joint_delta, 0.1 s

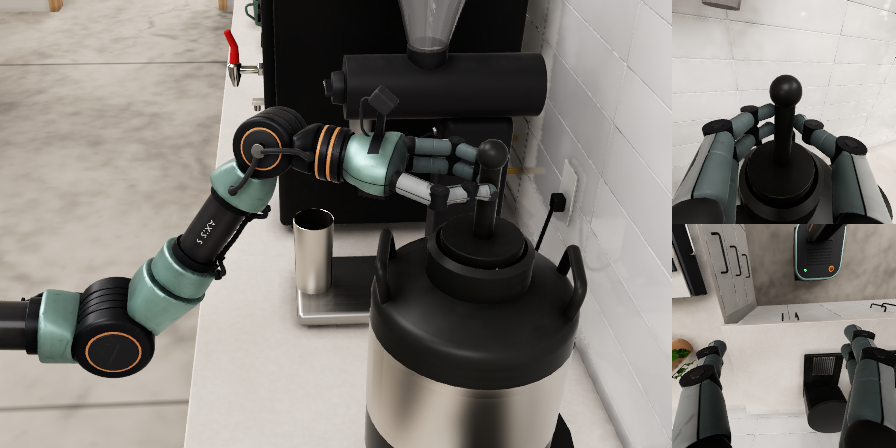R joints 20 146 125 -32 80 109, 314 -327 424, 0 0 -100, 0 100 0, 126, tips 0 -75 146, 12 74 147, -12 74 147. L joints 74 5 72 -151 62 -104, 808 201 601, 94 -34 -5, -34 -94 0, 17, tips 0 18 145, 12 -17 146, -12 -17 147. Torso joints 787. Camera 599 -511 1024, 6 83 -55, 100 -7 1

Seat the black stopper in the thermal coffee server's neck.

R500501500500500500500 L491501507502498499485t500491497i500507498m500507498
